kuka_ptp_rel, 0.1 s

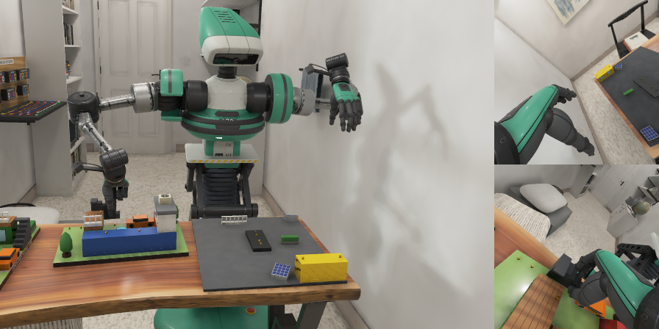R joints 71 75 -85 103 93 -107 -156, 321 -396 829, 0 -1 -100, -100 -9 0, 19, tips 15 29 124, 24 63 125, 6 63 125, -10 43 56, -22 42 51. L joints -38 79 80 136 88 -90 36, 361 328 1125, 0 -1 -100, -100 1 0, 96, tips 15 12 123, 21 -106 124, 4 -106 125, -13 -107 122, -28 -104 102. Torso joints 252. Base. Camera 1654 -231 1336, -95 19 -25, 19 98 5

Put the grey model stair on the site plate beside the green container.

R: PTP_REL {A1 0.45, A2 -0.22, A3 -1.18, A4 -0.51, A5 -0.12, A6 0.73, A7 -0.34}
R: GRIP(4.8)
R: SET_thumb({thumb_x -1.7, thumb_y -0.9, thumb_z 0.3})
R: SET_index({index_x -0.1, index_y -1.0, index_z 0.0})
